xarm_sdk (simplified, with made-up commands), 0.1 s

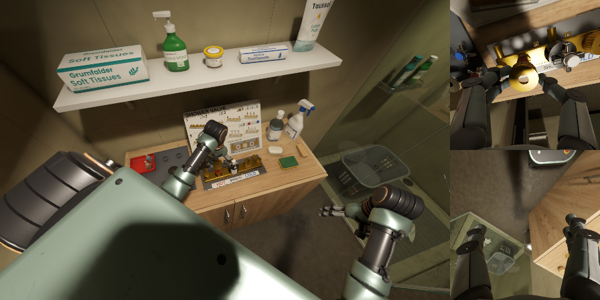R 461 -257 1013, 0 0 -100, 0 100 0, 126, tips 0 -75 146, 12 74 147, -12 74 147. L 447 287 975, 0 0 -100, 51 -86 0, 39, tips 0 28 145, 12 -29 146, -12 -29 146. Base. Head 32 54. Camera 116 39 1661, 50 31 -81, 53 -85 0
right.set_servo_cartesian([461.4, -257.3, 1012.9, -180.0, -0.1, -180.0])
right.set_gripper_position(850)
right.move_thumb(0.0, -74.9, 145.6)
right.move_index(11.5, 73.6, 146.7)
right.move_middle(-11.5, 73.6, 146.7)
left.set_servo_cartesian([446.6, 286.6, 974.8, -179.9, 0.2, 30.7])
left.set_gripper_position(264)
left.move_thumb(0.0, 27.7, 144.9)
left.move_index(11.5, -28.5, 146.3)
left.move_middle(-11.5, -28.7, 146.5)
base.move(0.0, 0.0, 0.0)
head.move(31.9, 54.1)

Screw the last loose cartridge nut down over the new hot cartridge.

right.set_servo_cartesian([461.5, -257.6, 1012.8, -180.0, -0.1, -180.0])
left.set_servo_cartesian([446.8, 286.2, 958.9, -179.9, 0.2, 30.7])
left.set_gripper_position(165)
left.move_thumb(0.0, 6.3, 137.1)
left.move_index(11.5, -11.7, 141.4)
left.move_middle(-11.5, -10.7, 141.5)
base.move(0.1, 0.0, 0.0)
